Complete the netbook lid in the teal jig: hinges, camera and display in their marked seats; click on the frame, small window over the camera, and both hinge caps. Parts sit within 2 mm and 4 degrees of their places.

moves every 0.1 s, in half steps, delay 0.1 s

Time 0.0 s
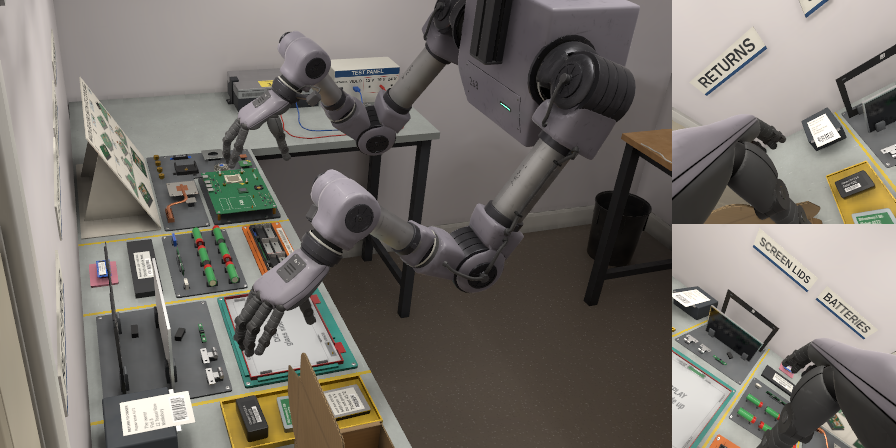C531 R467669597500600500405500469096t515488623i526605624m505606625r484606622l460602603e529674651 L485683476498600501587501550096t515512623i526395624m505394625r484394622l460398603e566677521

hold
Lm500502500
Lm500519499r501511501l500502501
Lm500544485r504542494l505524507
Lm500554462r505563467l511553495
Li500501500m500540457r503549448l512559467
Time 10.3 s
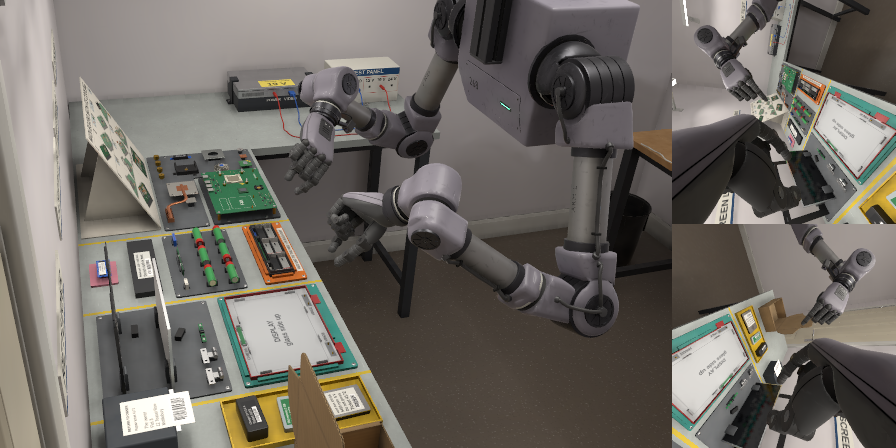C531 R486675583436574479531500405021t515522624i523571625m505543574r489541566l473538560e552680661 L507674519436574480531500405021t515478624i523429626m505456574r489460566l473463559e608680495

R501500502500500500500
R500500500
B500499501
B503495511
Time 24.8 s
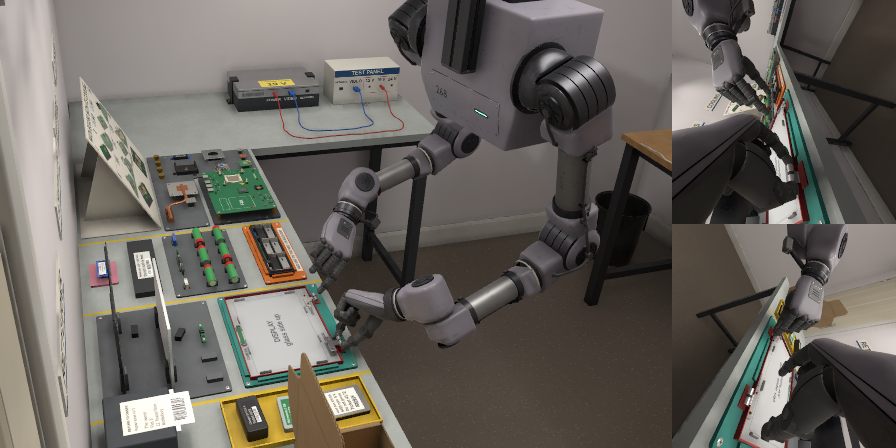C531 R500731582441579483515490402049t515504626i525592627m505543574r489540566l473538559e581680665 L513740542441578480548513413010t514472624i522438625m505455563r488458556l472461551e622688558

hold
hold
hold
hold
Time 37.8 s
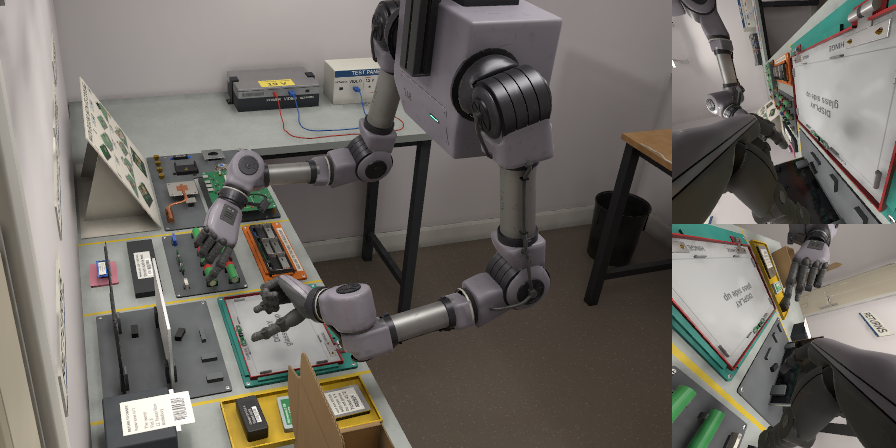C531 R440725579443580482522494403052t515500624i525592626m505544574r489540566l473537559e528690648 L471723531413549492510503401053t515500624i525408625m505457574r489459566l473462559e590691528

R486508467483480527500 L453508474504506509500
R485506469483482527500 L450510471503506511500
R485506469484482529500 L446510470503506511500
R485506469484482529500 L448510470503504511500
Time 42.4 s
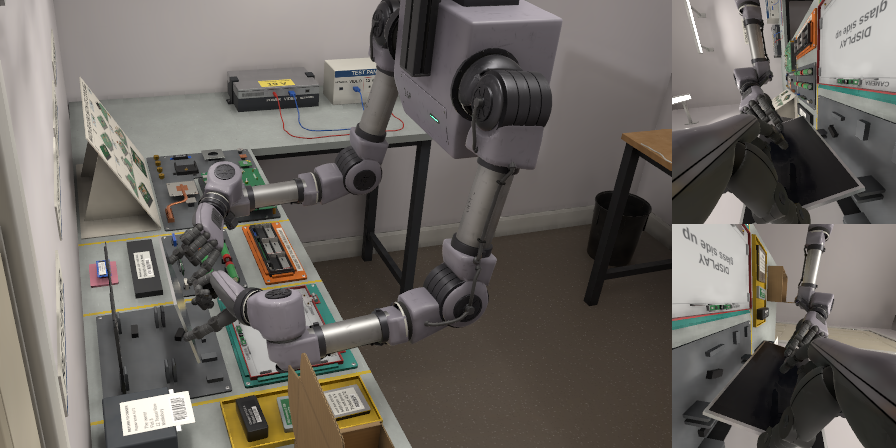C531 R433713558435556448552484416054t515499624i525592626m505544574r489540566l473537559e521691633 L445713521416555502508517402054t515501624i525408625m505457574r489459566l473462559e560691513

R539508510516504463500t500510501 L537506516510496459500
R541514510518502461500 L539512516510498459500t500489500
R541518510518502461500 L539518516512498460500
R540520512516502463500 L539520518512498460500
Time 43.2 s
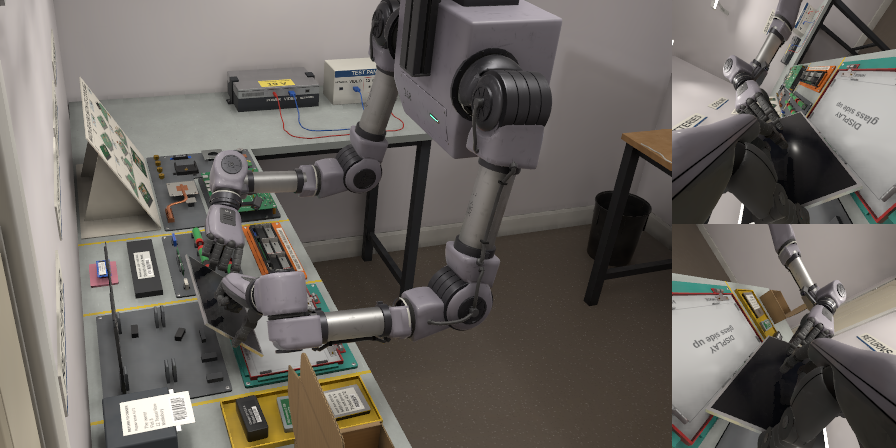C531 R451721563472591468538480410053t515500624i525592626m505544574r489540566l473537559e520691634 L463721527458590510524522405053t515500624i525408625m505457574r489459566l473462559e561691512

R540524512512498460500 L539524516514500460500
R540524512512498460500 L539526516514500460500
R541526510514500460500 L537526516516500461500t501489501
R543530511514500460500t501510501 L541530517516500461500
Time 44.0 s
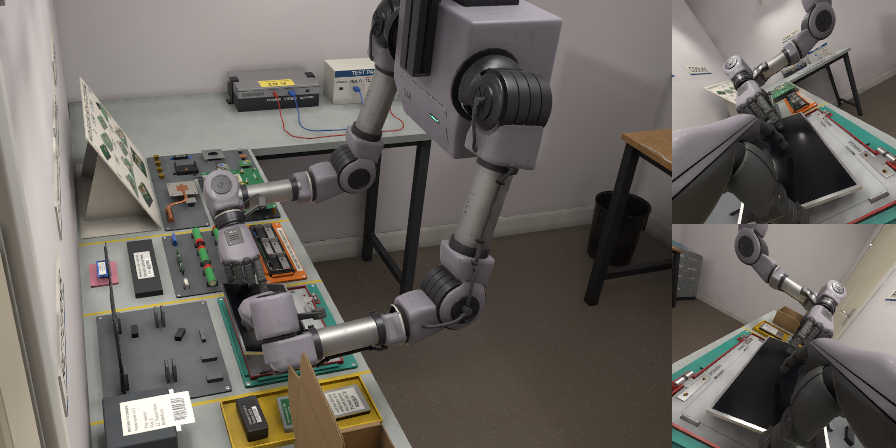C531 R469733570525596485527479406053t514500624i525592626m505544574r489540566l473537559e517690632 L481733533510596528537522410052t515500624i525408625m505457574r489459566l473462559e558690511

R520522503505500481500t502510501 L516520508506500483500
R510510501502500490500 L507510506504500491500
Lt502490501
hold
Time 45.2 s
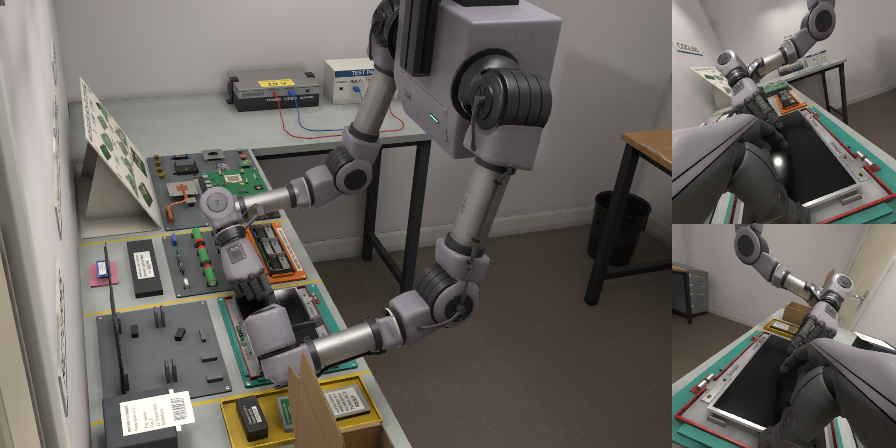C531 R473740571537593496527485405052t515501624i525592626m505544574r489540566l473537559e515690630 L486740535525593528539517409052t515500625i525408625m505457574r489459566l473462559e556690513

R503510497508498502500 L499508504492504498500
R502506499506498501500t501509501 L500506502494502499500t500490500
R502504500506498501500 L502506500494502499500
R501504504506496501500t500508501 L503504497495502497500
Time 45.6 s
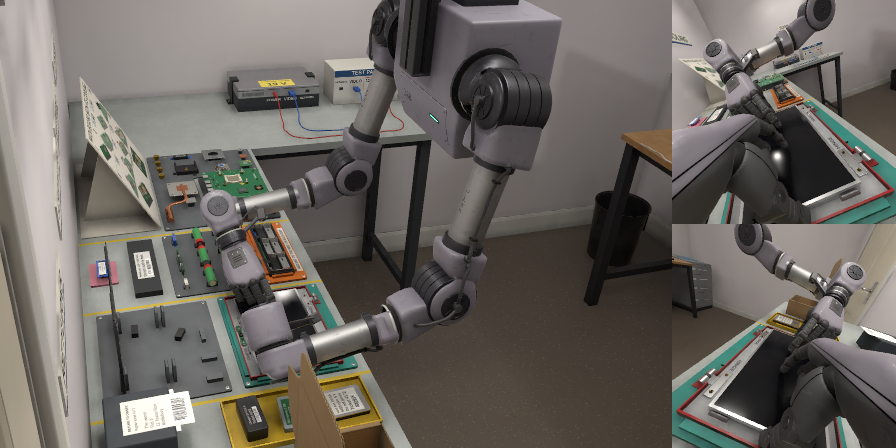C531 R474741571535594501528490405051t515502624i525592626m505544574r489540566l473537559e515690628 L486741534527594522537511408051t516499625i525408625m505457574r489459566l473462559e555690514

R500504506505496503500t500507501 L505504497495502497500
R501506504507496504500t500505501 L503504497492504498500t499494500
R501506502512496503500 L502506499490504498500t499496500
R501506502510498502500t499500500 L502506499490504498500t499498501
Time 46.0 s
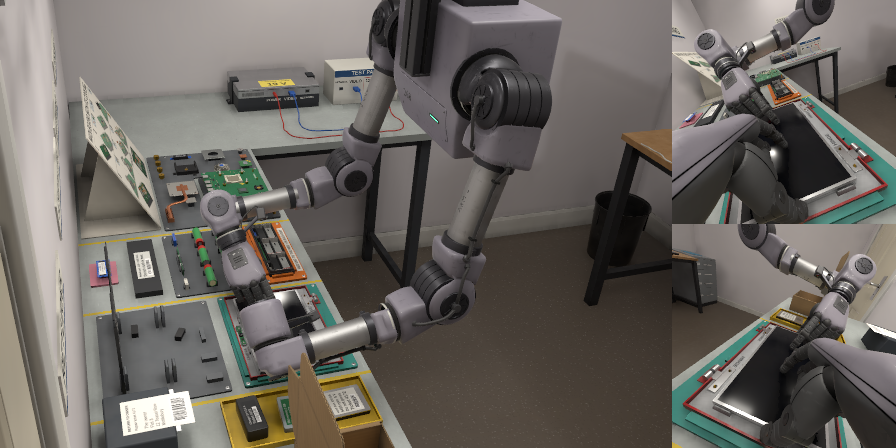C531 R473742572533594506531496405046t516507625i525592625m505544574r489540566l473537559e515690627 L487742534529594517536506407047t516494624i525407625m505457574r489459566l473462559e554690514

R501504504506498501500t499498499 L502504499493502496500t498500501
R501502502504498501500t499496499 Lt498503500
R501502502t499494499 L502504499498502500500t498505500
Rt499493500 Lt498506499
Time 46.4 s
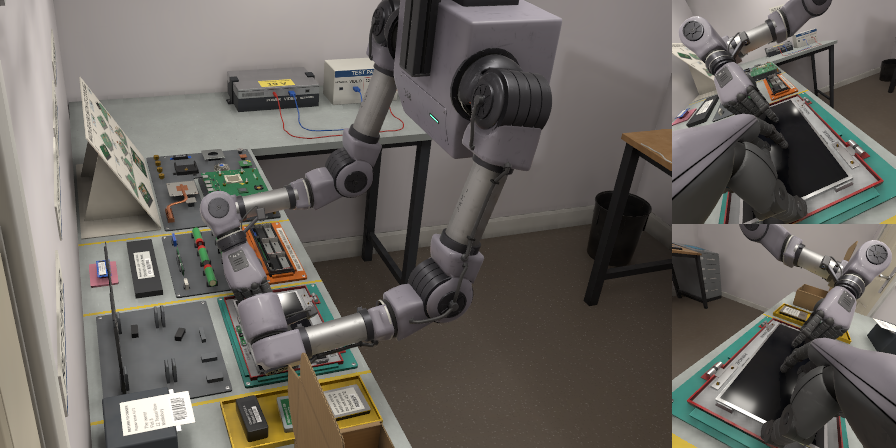C531 R473742573532594512533501405045t516508625i525593625m505544574r489540566l473537559e515690626 L487742533532594512534500406045t515492625i525407625m505457574r489459566l473462559e554690515

Rt499492500 Lt498508499
Rt499490499 L502502499t498510499
R501500504t499489499 L502500499t498511499
R501494504t499488499 L502494499t498512499
R497486503500500502500t499487498 L501486496498500501500t498513498
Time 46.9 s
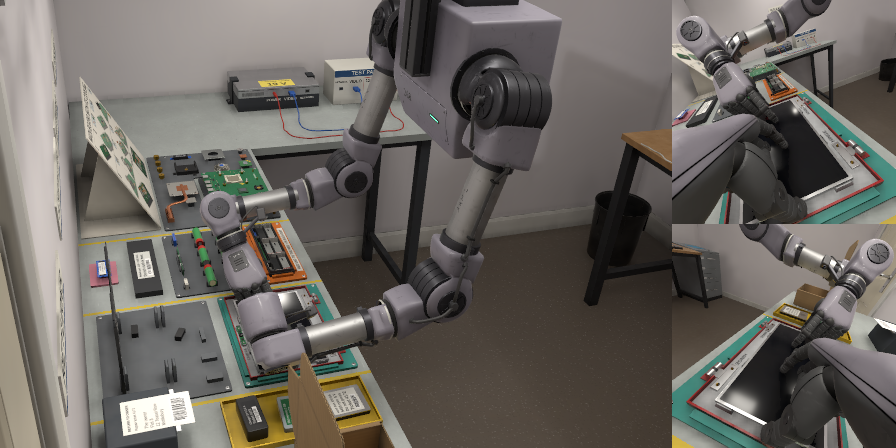C531 R474742572532594512533501405046t515507625i525592625m505544574r489540566l473537559e516690626 L487742533531594512534501406046t515493625i525408625m505457574r489459566l473462559e554690515

R494478500499500506500t499486498 L495476495497500505500t498513498
R484466498496500516500t499491498 L485466492495500513500t499513497
R477456492493500521500t500502500 L478456490493500521500t501500500
R477460494493500521500t501506501 L480462491493500521500t502495501
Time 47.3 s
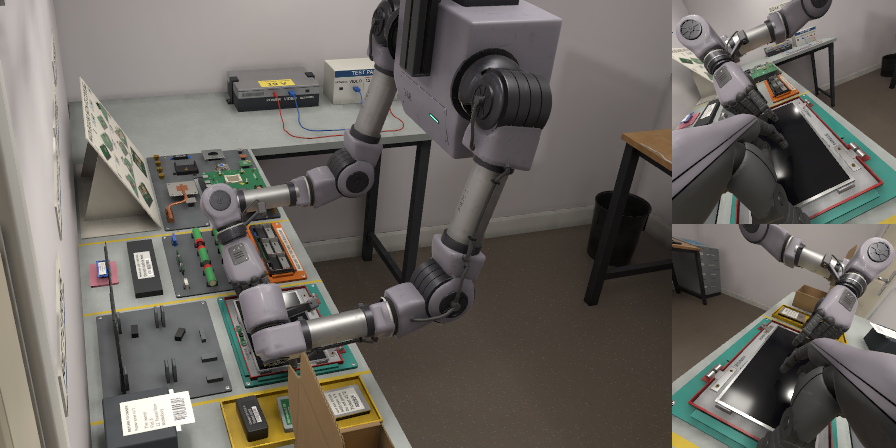C531 R472738572527596511533502405059t514494623i525592625m505544574r489540566l473537559e516690626 L485738533527596509534500406059t513506623i525408625m505457574r489459566l473462559e554690515

R483472496494500515500 L483472494496500516500t501494501
R490486498 L491484496498500508500
Lt500498500
R500498500500500502500t500501500
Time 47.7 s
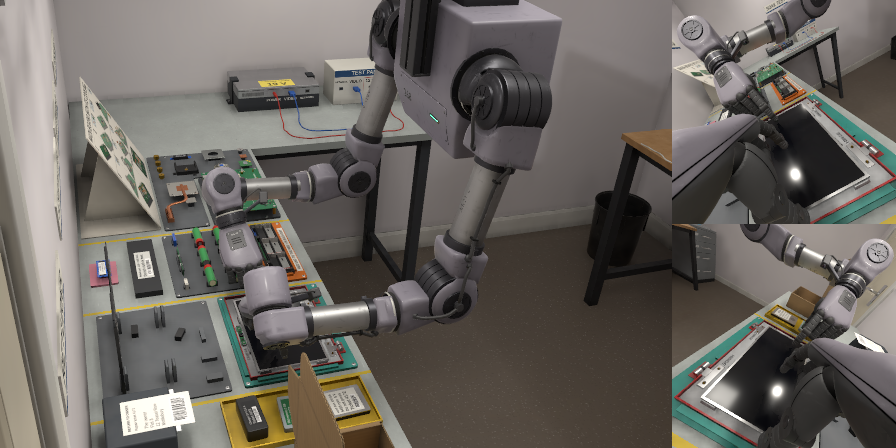C531 R468731571516598507532501405054t515499624i525592625m505544574r489540566l473537559e517690627 L481731531516599506534500406053t515501624i525408625m505457574r489459566l473462559e556690515

hold
hold
hold
Lt500501500i500498500
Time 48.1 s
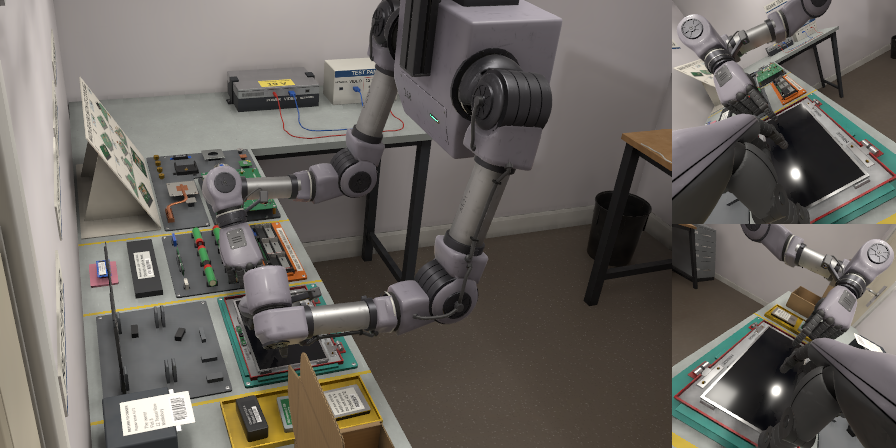C531 R468731571515599507532502405053t515500624i525592625m505544574r489540566l473537559e518690627 L481731531516599506534500406052t515500624i525408625m505457574r489459566l473462559e556690515

Lt500505500i500494500
Lt500509500i501490500
Lt500510499i501490499
Lt501507499
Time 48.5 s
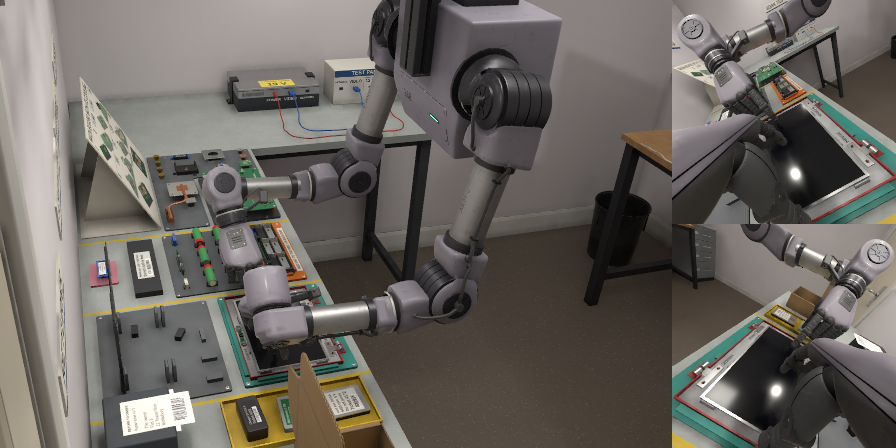C531 R468731571515599507532502405053t515500624i525592625m505544574r489540566l473537559e518690627 L481731531516599506534500406065t515507624i526398625m505457574r489459566l473462559e556690515

hold
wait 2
R494500499499500504500t500502500i500497500 L494500499499500504500t500499501i500502501
R486500498498500508500t500505497i499494496 L487500495498500510500t500495501i500505501
R474498496494502515500t500508492i499491491 L478496488494498517500t499492501i499508500
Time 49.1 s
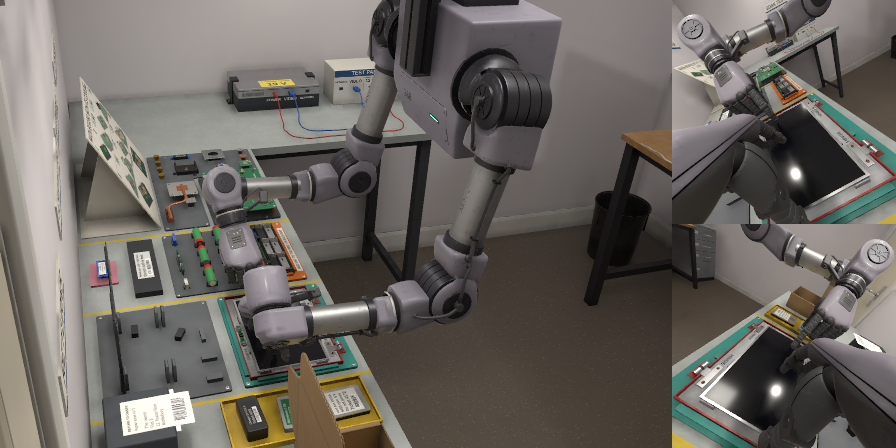C531 R467731571514599507532502405052t515501624i525592625m505544574r489540566l473537559e518690627 L481731531515599506534500406070t515512623i526396625m505457574r489459566l473462559e556690515

R465496493490502524500t500510488i499491488 L469496484492498525500t499490501i499510500
R456494493488502532500t500510487i499491488 L462494480490498531500t500489500i499510498
R453494492487504534500t500510492i499491493 L456494477489498534500i499510494
R447494491487504536500t500509496i500496497 L453494474488496538500i499510489
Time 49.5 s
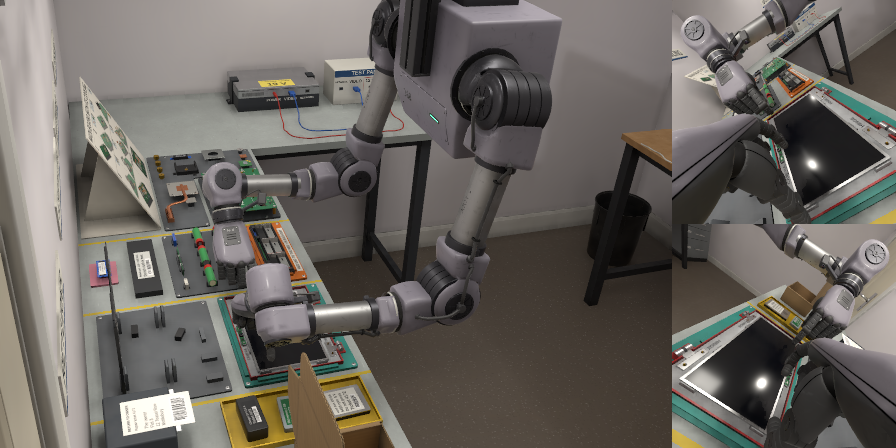C531 R460731570499600501531501405033t515513612i524578613m505544574r489540566l473537559e518690629 L474731528499600501535501406053t515501626i525409625m505457574r489459566l473462559e557691514

R447494491486504538500t500503499i500497500 L453496476488496538500t500498496i500509487
R447494491486504540500t500503499i500497500 L451494475486498540500t500494492i500509490
R449496491486504538500t501505498i500494498m500500499r500500499l500500499 L453494476486498538500t500491488i499509495
R447496491486502538500t501500500i500499500m500500501r500500501l500500501 L451496473486496538500t500490487i500504499
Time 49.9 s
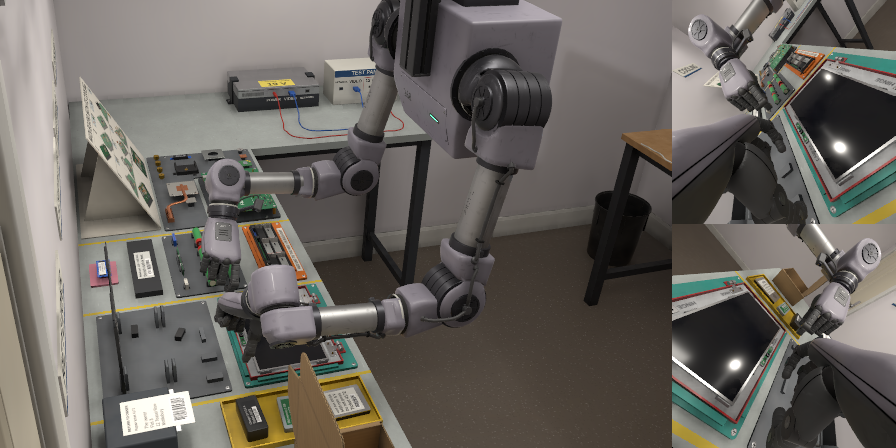C531 R448729568473596492528500404022t515521608i523572610m505544574r489540566l473537559e519691631 L463729522473596492536503407038t515493621i524423611m505457574r489459566l473462559e559691513

R447498491486502538500t500501500i500497499m500499500r500499500l500500501 L451498475488496538500t500491492i500504500
R447498491484504537500t500508498i499491497m500500498r500500498l500500498 L451498475488496540500t500494498i500501500
R447498491484504537500t499500500i500499500m500499500r500500499l500500499 L453498476488498538500t500493500i499510496m500500499r500500499
R447498491486504538500i500504502m500500501r500500501 L453496476486498538500t500498499i500501500m500500501r500501500
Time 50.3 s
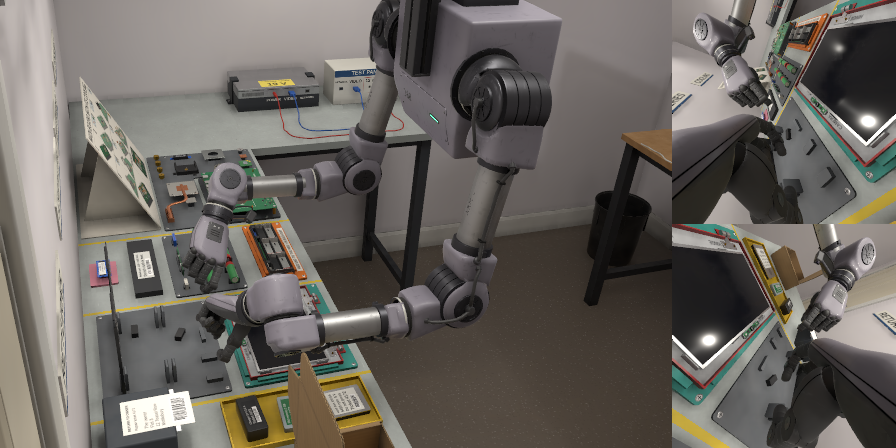C531 R436728565449584484527497404015t516525607i523566608m505543573r489540565l473537559e520691632 L452728516448584483537505407024t516482609i523429610m505457574r489459566l473462559e561691513

R445498488486504538500l500500501 L449496475486496540500t500496498i500502500m500500501
R445498488486504538500t500498501l500500501 L448498476488496540500t500499499i501496502r500500501
R445498488486504540500 L448498476488498538500
R443498488486504540500 L448498476488498538500
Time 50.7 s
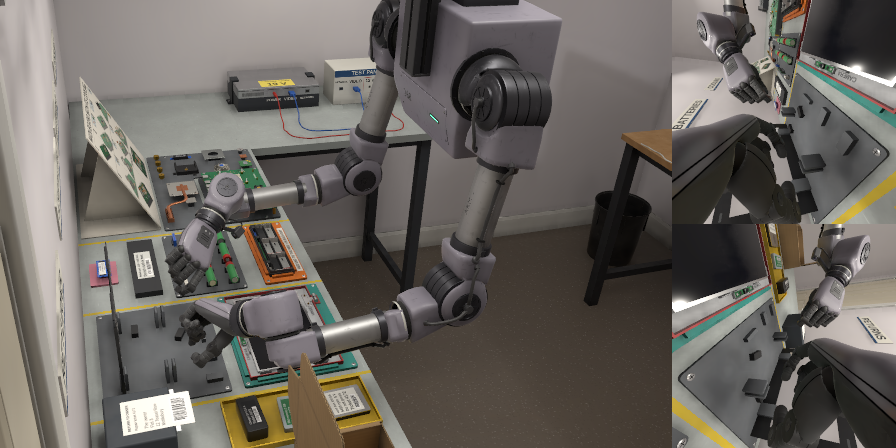C531 R424727563429566478525495403019t515523608i523570610m505543574r489540566l473537559e520691631 L441727511428566476538507408018t516477608i523432609m505457574r489460566l473462559e559691515

R443498488486504538500 L449498475486496540500i500499500
R443498488486504538500 L449500475486496540500
R445500488486504538500 L448500476486496538500
R449500489487504534500 L454498478489496534500
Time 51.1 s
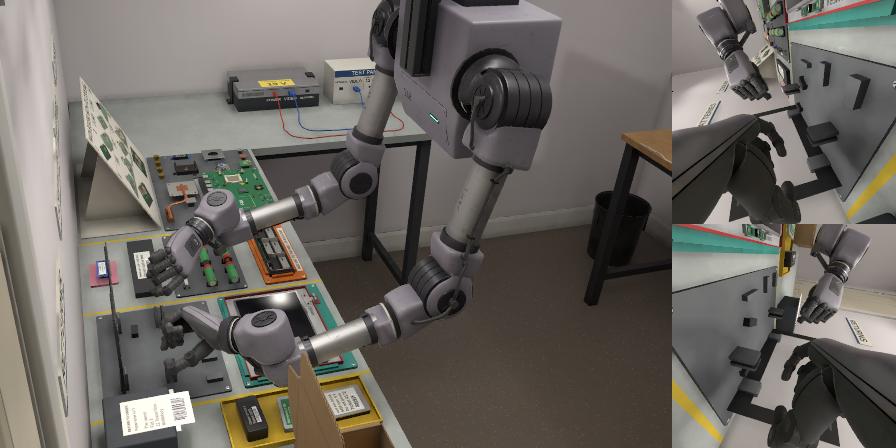C531 R411725561413542474525492403019t515522609i523570610m505543574r489540566l473537559e517690624 L430725505414541470537509408019t516477608i523430610m505457574r489460566l473462559e553690518

R457498489488504530500 L459498481491496529500
R469498492492502523500 L470500486493496521500
R481500495497502514500 L482498491494498515500
R490500499499502506500 L493500496496498507500
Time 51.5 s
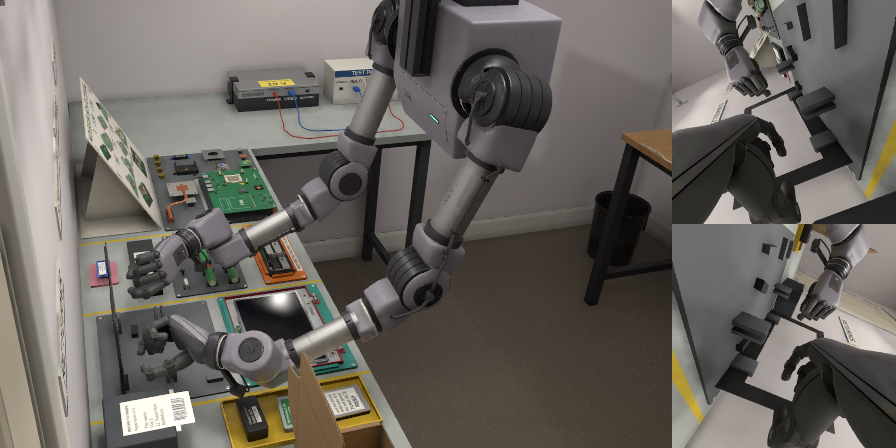C531 R402725559406522473525489404019t515522609i523570610m505543574r489540566l473537559e511687617 L421725501409521466537511408019t516477608i523430610m505457574r489460566l473462559e543687520

hold
hold
hold
hold
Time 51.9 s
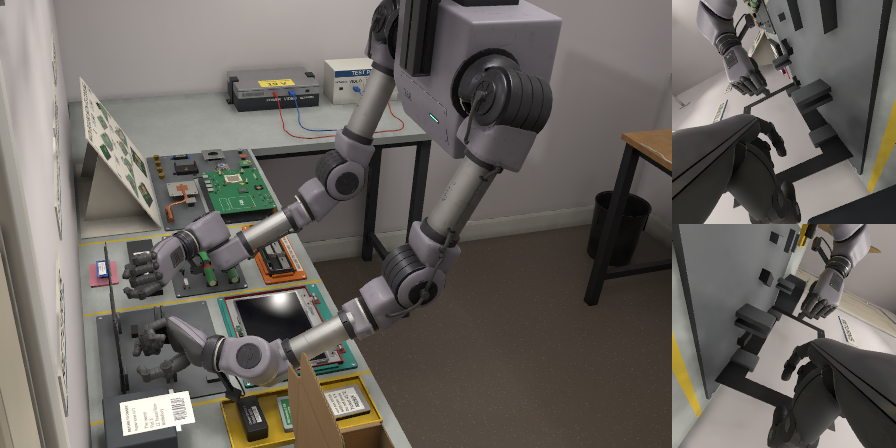C531 R401725559405519474524489404019t515522609i523570610m505543574r489540566l473537559e510687616 L420724501408518464538511408019t516477608i523430610m505457574r489460566l473462559e542687520

hold
R500500498
hold
R500498498
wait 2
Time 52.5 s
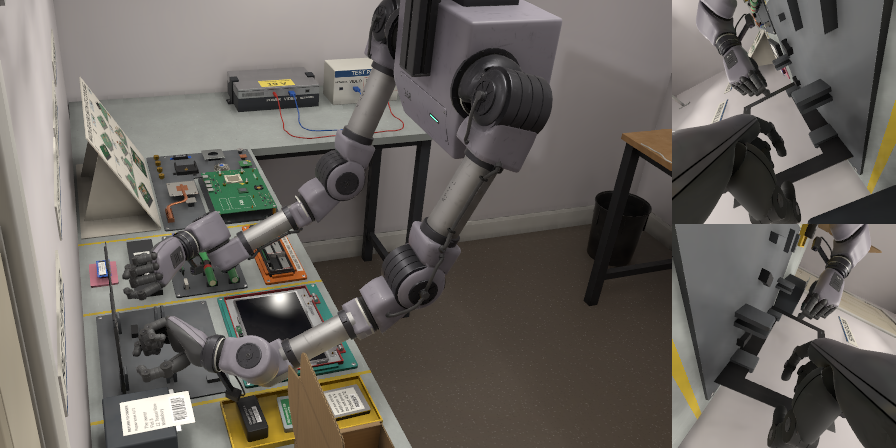C531 R401724559405519474524489404019t515522609i523570610m505543574r489540566l473537559e510687616 L420724501408518464538511408019t516477608i523430610m505457574r489460566l473462559e542687520

R492502498 L492500498
R485500494 L484498496500500498500
R475498492 L475496492502500499500
R473500491502500499500 L472498489502500499500
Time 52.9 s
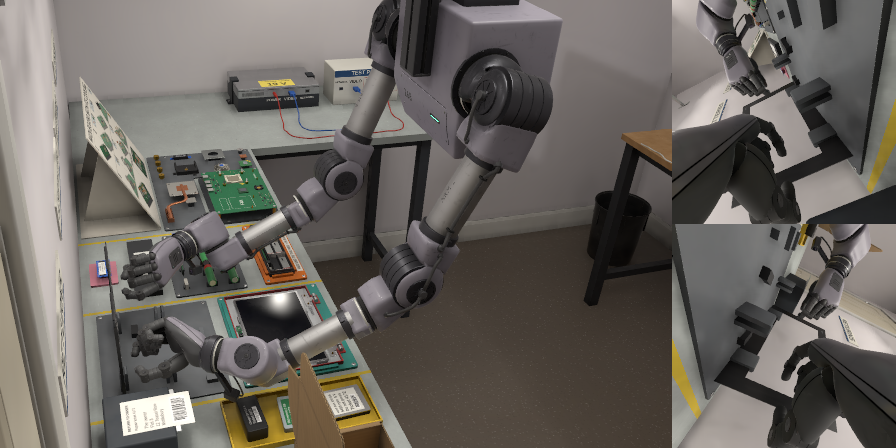C531 R400724558405519474524489404019t515522609i523570610m505543574r489540566l473537559e508686616 L419724500408518465538511408019t516477608i523430610m505457574r489460566l473462559e540686520

R477502492 L477500492
R484502496 L484500496
hold
R500500500
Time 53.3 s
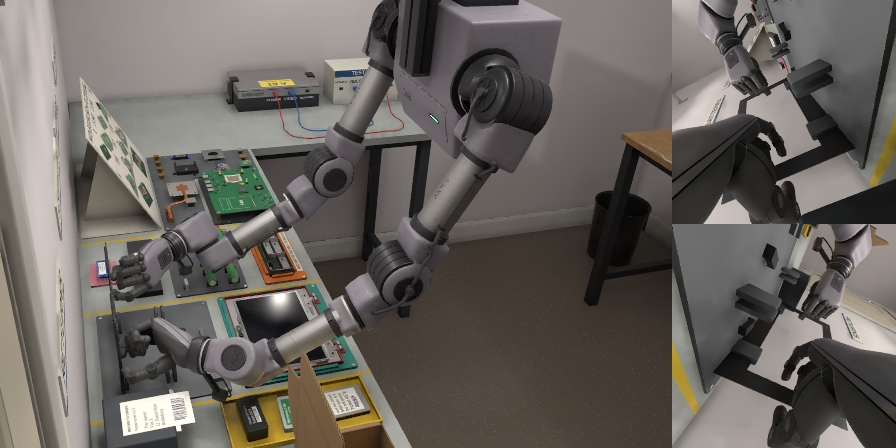C531 R395725557405520474524490404019t515522609i523570610m505543574r489540566l473537559e503684614 L414724499408519465538511408019t516477608i523430610m505457574r489460566l473462559e535684518

hold
Rt500504500i499496500 Lt500496500i500503500
Rt500505500i499495500 Lt500495500i500505500
Ri499495500
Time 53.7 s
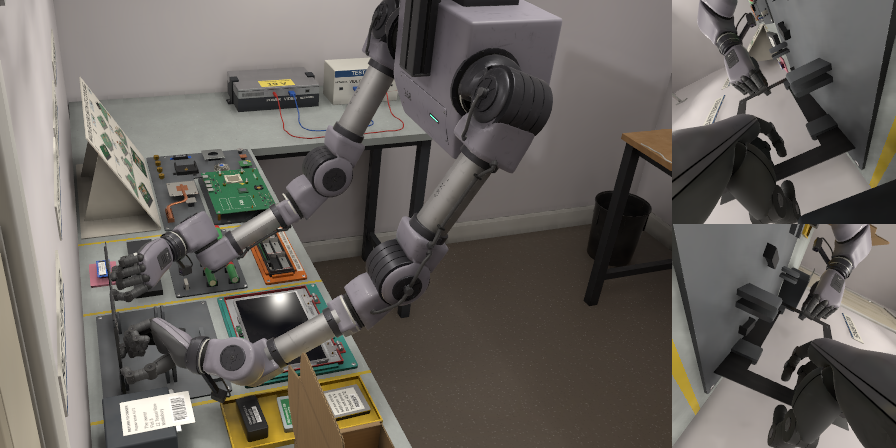C531 R395725557405520474524490404016t515524609i523568610m505543574r489540566l473537559e503684614 L414724499408519465538511408016t516476608i523431610m505457574r489460566l473462559e534683518

Ri499495500 Li500505500
Ri499495500 Li500505500
Rt500501500i499495500 Lt500499500i500505500
Rt500503500i499495500 Lt500498500i500505500
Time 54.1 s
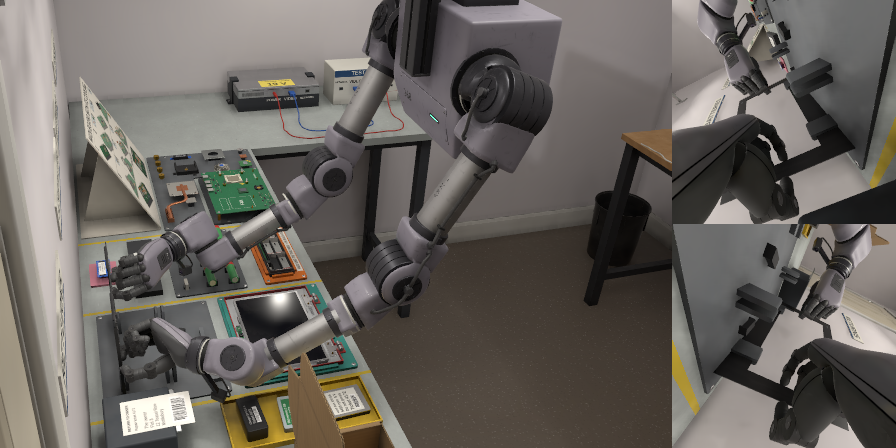C531 R395725557405520474524490404010t515528609i522562610m505543574r489540566l473537559e503684614 L414724499408519465538511408010t516472608i522438610m505457574r489460566l473462559e534683518

Rt500504500i500500499 Lt500496500i500499500
Rt500504500 Lt500496500i500499500
Rt500504499 Lt500496500
Rt500500499i500497499r500500499 Lt500496500
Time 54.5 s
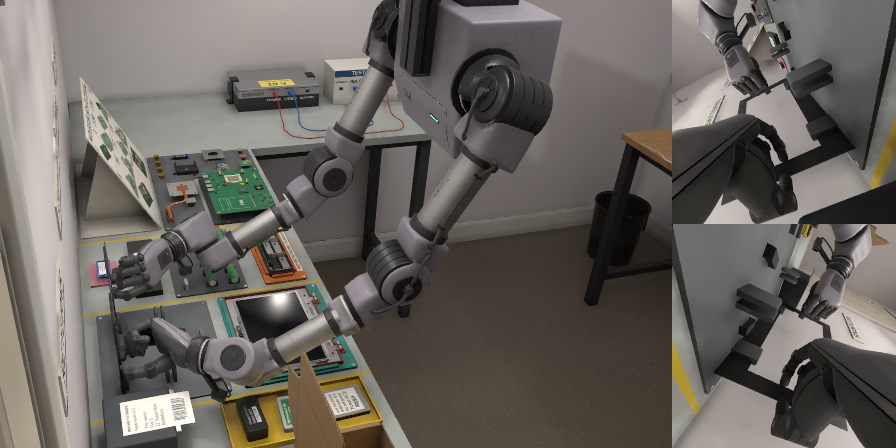C531 R395725557405520474524490403006t515531609i522561609m505543574r489540566l473537559e503684614 L414724499408519465538511408006t516469609i522438610m505457574r489460566l473462559e534683518

Rt501502498i500494498m500500497r500500497l500500498 Lt500500499i500503499m500500499r500500499
Lt500498498i499505497m500500497r500500497l500500498
Rt501503499m500500497r500500497l500500497
Rm500500497r500500497 Lt500497499m500500497r500500497l500500498
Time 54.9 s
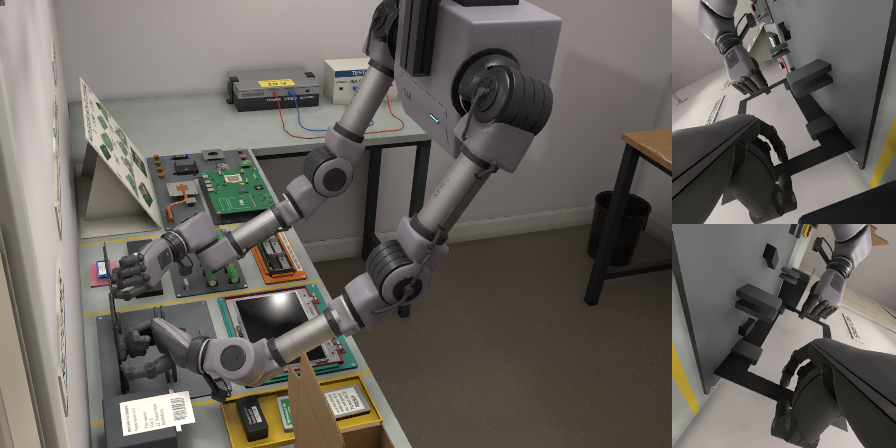C531 R395725556405520474524490404006t515531608i522560609m505543572r489540564l473537558e503684614 L414724499408519465538511408005t516468608i522439609m505457572r489460564l473462558e534683518

Rm500500497r500500497l500500498 Li500504499m500500497r500500497l500500498
Rm500500497r500500497l500500498 Lm500500497r500500497l500500498
Lm500500497r500500497l500500498
Rm500500497r500501498l500501498 Lm500500497r500499497l500500498
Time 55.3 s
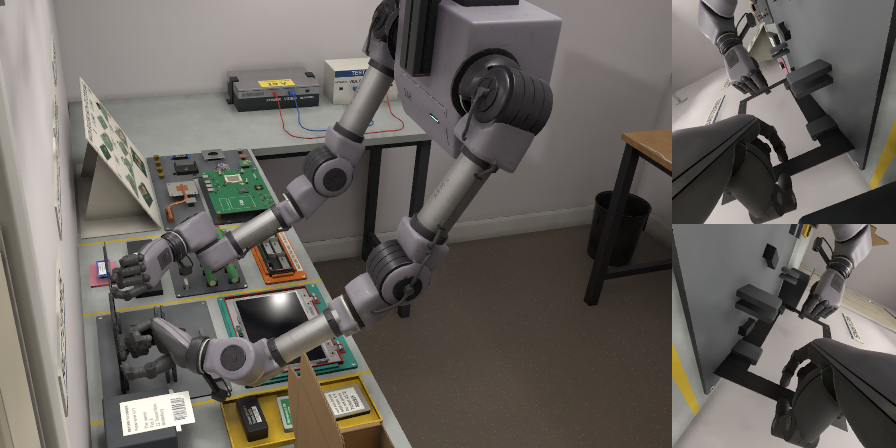C531 R395725557405520474524490404006t515531608i522560609m505543568r489540560l473537555e503684614 L414724499408519465538512408005t516468608i522439609m505457569r489460561l473462555e534683518

R498496501 L499496498
R498488501 L499488498m500499497l500499498
R498474501m500501498r500501499l500501499 L499474498r500499499
R498460500 L499460498
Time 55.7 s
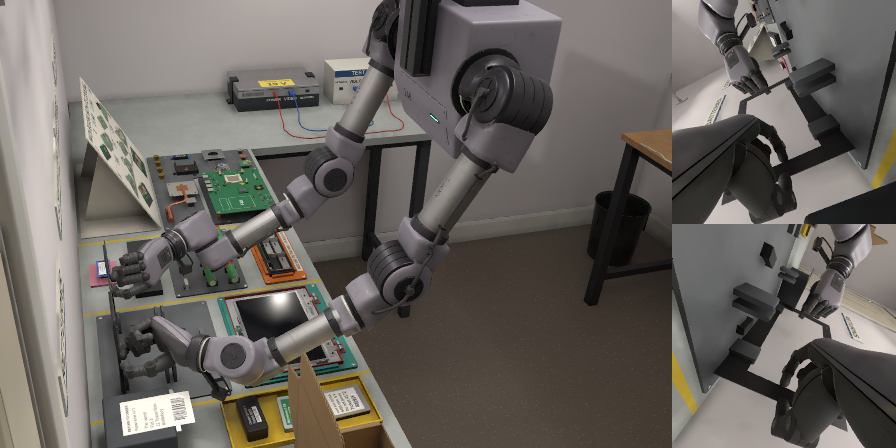C531 R395723557405520474524490403006t515531608i522560609m505544565r488541558l473538553e503684614 L414723499408519465538512408005t516468608i522439610m505456565r488459558l473462553e535684518

R500450500 L500450498l500499499
R503450503 L504448499500500498500
R513456505501498494500 L514456503501500494500
R527466509503498486500 L525468508503500486500
